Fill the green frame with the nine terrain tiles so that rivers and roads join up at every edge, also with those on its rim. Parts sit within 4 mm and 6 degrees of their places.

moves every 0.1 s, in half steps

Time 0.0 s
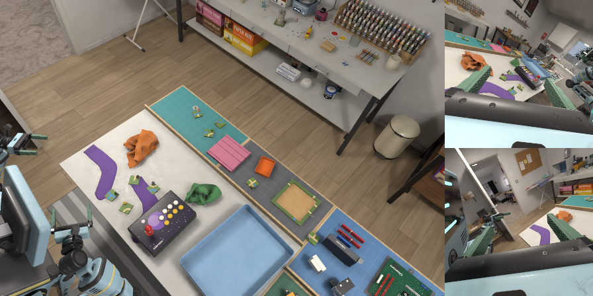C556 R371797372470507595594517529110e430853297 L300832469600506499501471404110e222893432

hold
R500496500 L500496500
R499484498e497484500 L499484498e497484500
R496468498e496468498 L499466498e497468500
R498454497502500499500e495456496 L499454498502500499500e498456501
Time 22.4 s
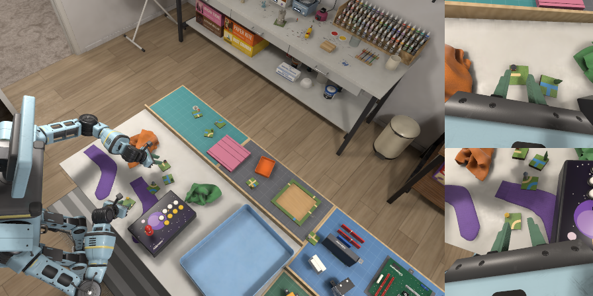C556 R399885417522575562594500467035e385856307 L434893491557576532549500413033e338851515

R444560545500510500500 L461470449500538500500
R452548536500508500500 L464472452500534500503
R473526521 L476482470500520500500
L492494489500508500500
R502502499
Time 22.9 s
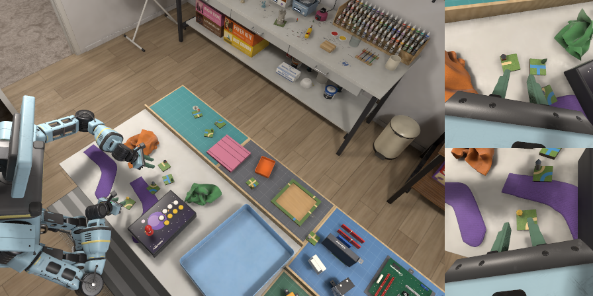C556 R389895425525575561592500461035e382867316 L426888481563576517527500404036e333849521

hold
hold
hold
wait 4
R511500526500514500500e506508535
R520506549499526498500e504520568
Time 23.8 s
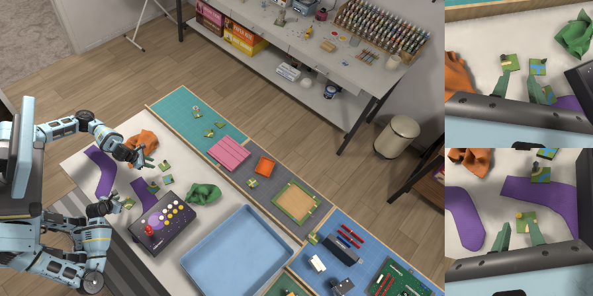C556 R390895426527575560591500458035e382867319 L427888481563576518527500404036e333849521

R519526548499520498500e496524560
R515546531e490520531
R510544517500502500500
R506530508
R502514503
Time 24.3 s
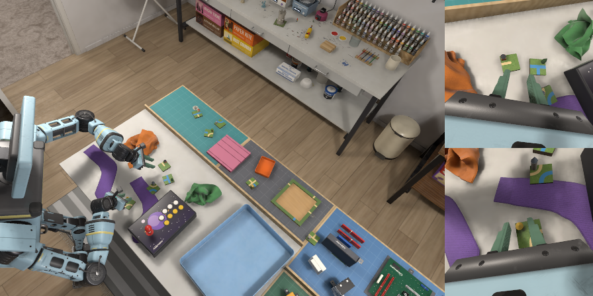C556 R394903434533576556586500450035e381872328 L427888481563576518527500404036e333849521

hold
hold
R500500500500500500465
hold
hold
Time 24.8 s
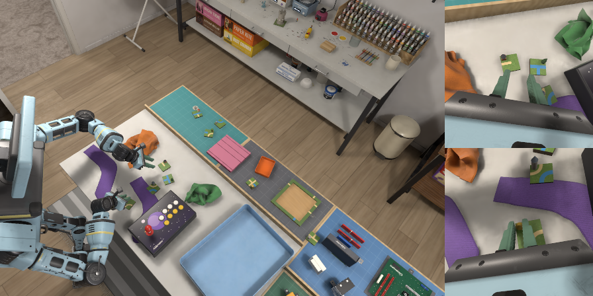C556 R394904435533575557586500450008e380872328 L427888481563576518527500404036e333849521

hold
hold
hold
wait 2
R500500500500500500535
hold
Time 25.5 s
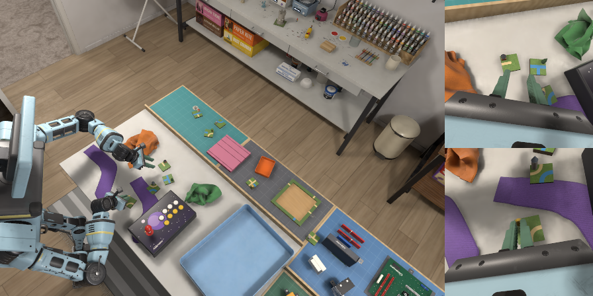C556 R394904435533576557586500450015e380872328 L427888481563576517527500404036e333849521

hold
hold
hold
hold
R502502503
R504506509
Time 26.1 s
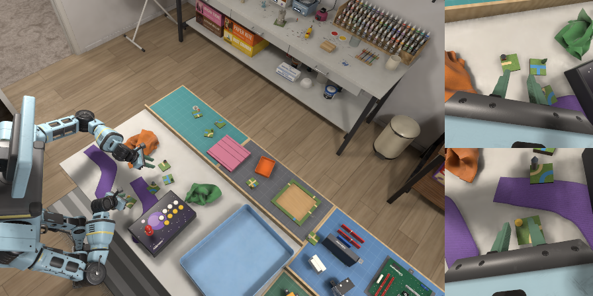C556 R395904435533576557586500450035e380872328 L427888481563576518527500404036e333849521

R508508514
R508508514500502500500
R505506511
hold
hold
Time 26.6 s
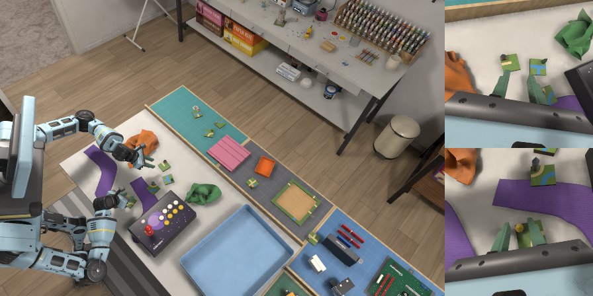C556 R396906438534576556586500449035e380873331 L427888481563576518527500404036e333849521

R500500500500500500465
hold
hold
hold
hold
hold
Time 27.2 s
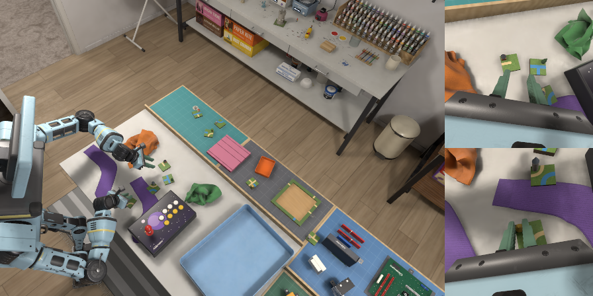C556 R396906438534576556586500449015e380873331 L427888481563576517527500404036e333849521

R500484500 L499506488500514500500
R500466500 L497512475500528500500
R500444500 L494514470500534500500
R503428498500498500500 L492514469499534498500
R514424475501494502500 L495514469499534498500
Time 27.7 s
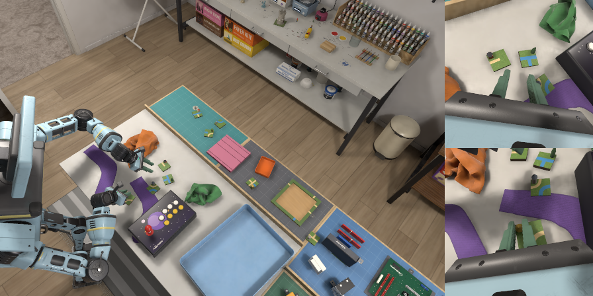C556 R396895437533576556586500449015e383869332 L426890475566575503504500400036e331850523

R528428450501488502500e529448445 L494514467500532500500
R536432437500486500500 L494514467500532500500
R536432437500484500500 L492514469500534500500
R535432438500484500500 L492514471500534500500
R536430437500484500500 L492512471500534500500e501488504
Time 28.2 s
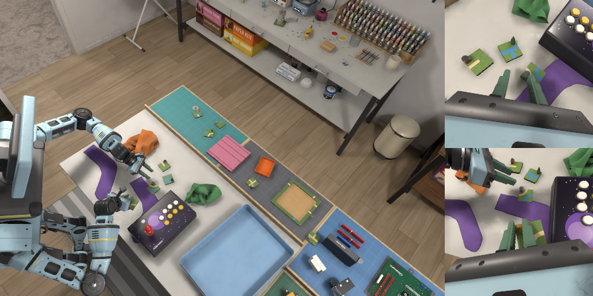C556 R404876422526575560592500461015e389855315 L424894467563575483474500404036e329849524

R536432437500486500500 L492514469500534500500e504488502
R536432437500486500500 L493514473500530500500e504492502
R536432437501484502500 L494510482498518501500
R533434442501486502500
R521458463500492500500 L500498500500502500500
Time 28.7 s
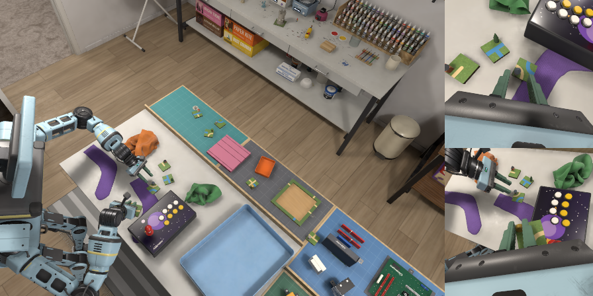C556 R414857404517575564597500475015e388842300 L423897461558575470454500411036e330847524

L500500500
hold
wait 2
R500500500
L499500498
L499502498
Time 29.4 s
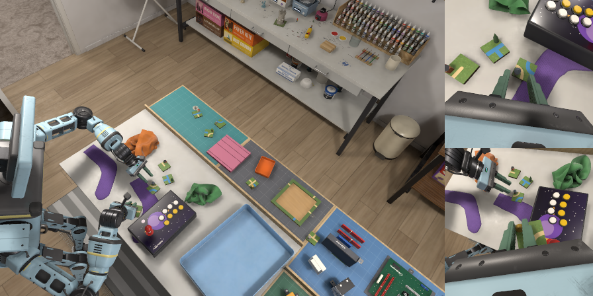C556 R414856404516575564597500475015e388841299 L423897461558575470454500411036e330847524

L499502498
hold
hold
L517516496
L530532491500498500500
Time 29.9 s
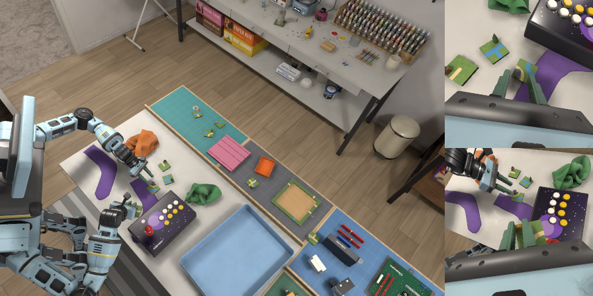C556 R414856404516575564597500475015e388841299 L424898461558575470454500411036e331848523

L527538490
L517530493
L509522496
L508516497
L504510499
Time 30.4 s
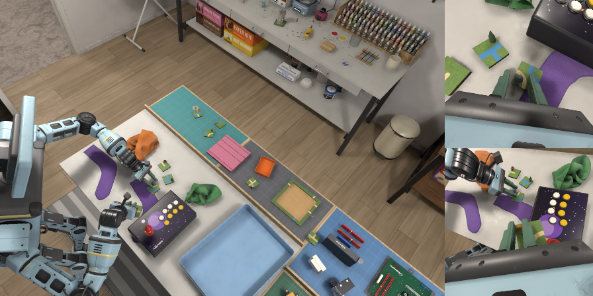C556 R414856404516575564597500475015e388841299 L429906459559575470455500411036e334852519

L502504499
hold
L500498500500500500464
L500500500
hold
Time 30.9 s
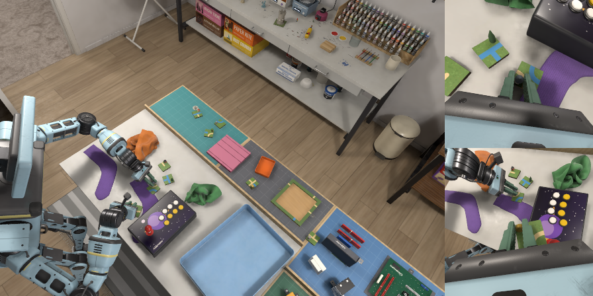C556 R414856404516575564597500475015e388841299 L429906459559575470455500411016e334852518

hold
hold
hold
L500484500
L500466500
L501442502
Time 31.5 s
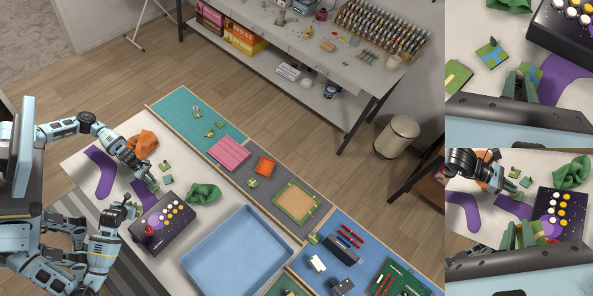C556 R415856404516575564597500475015e388841299 L429901459559575470455500411015e335851519

L496434501e503464515
L475442503500498500500
L452460502500496500500
L442470502500494500500
L445470502500494500500
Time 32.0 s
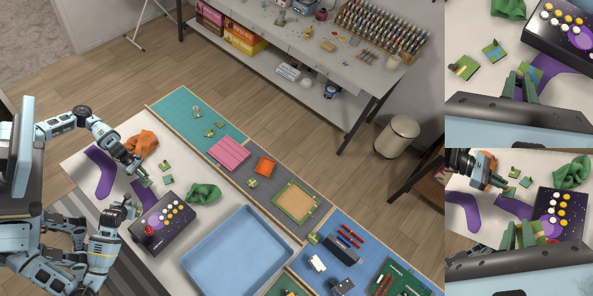C556 R414856404516575564597500475015e388841299 L419888459560575472458500409015e330845525

L466482500
hold
hold
hold
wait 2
B497502500
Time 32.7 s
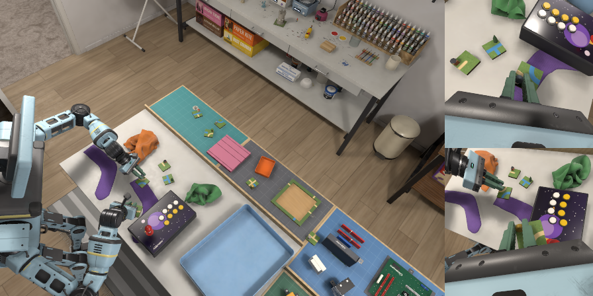C556 R414856404516575564597500475015e388841299 L416887459560575473459500409015e328844527

B488507500
B475515500
B464523500
B455528500
B451531500
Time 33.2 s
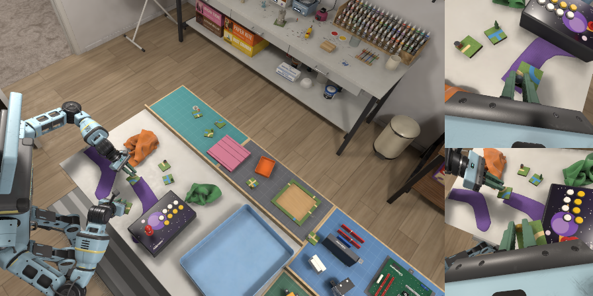C556 R402857408516575564597500475015e372841304 L403887463560576473458500409015e312844532

B450531500
B454529500
B461524500
B471518500
L504502499 B484510500
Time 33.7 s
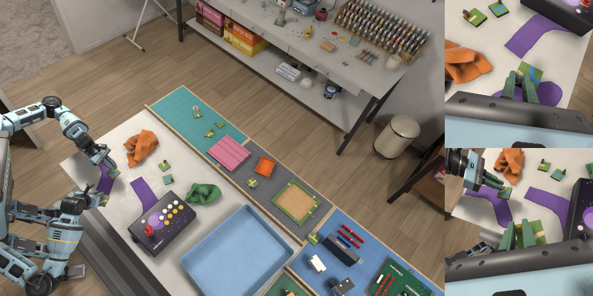C556 R372856417517575564597500475015e346841312 L373887472560575473459500409015e286844540

hold
B501502500
B500505501
B498510502
B496514502
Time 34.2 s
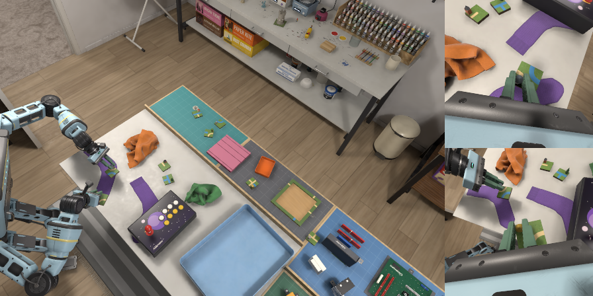C556 R371857418516575564597500475015e344841314 L373887473560576473459500409015e283844542

B495517503
B494519503
B493522504
B493525504
B492528504
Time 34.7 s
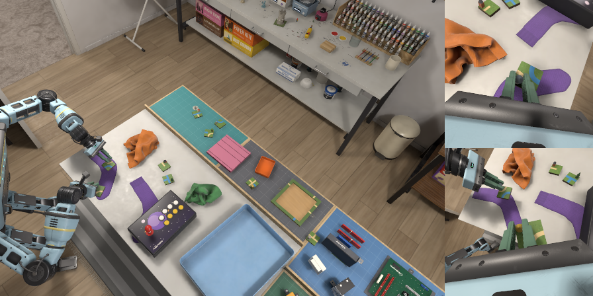C556 R365857429515575564597500477015e339841325 L366887484560576474460500408015e276844552

B492531504
B491533505
B491534506
B491535506
B490537506
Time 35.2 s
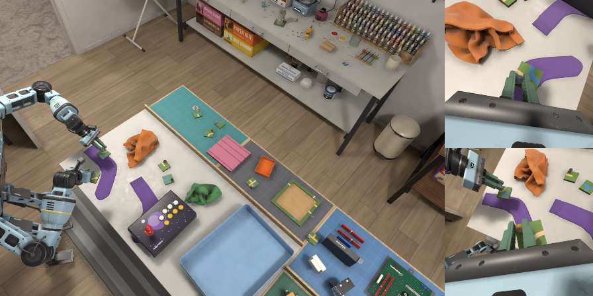C556 R355856447514575564598500478015e332841343 L355887502561575475461500408015e263844569

B489538506
B489539506
B490539506
B490539506
B489539506
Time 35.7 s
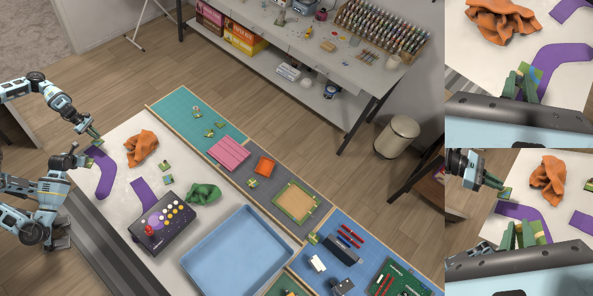C556 R342856470513575565598500481015e322841363 L341887525561575476464500407015e249844588

B489539506
B490538506
B490537506
B490535506
B491534506
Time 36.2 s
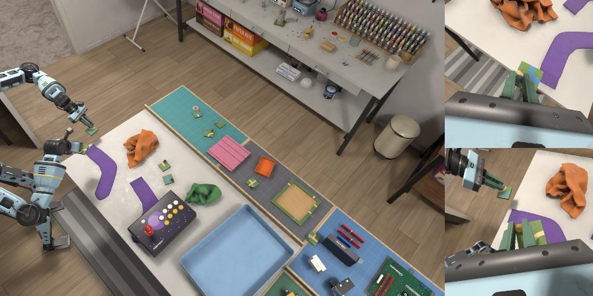C556 R330856490511575565599500483015e312841383 L327887545562575478466500406015e234844606

B492532505
B492530505
B492527504
B493525504
B494522503
